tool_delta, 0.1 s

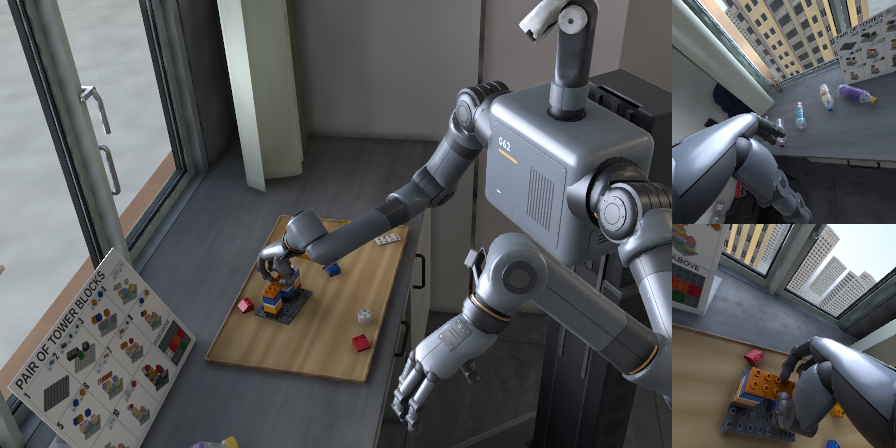R -220 1155 1409, 0 100 -1, -74 1 68, 7, tips 17 29 108, 25 60 109, 6 44 67, -13 41 59. L 90 817 732, 0 100 0, 91 0 42, 96, tips 17 13 122, 29 -106 123, 6 -107 125, -18 -107 121. Base. Camera 1240, -4 58 82, 100 7 0

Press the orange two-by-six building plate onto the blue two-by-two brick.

R501497504500500500493t501503499i500496499m500500500r500500501 L500500500 B500500500
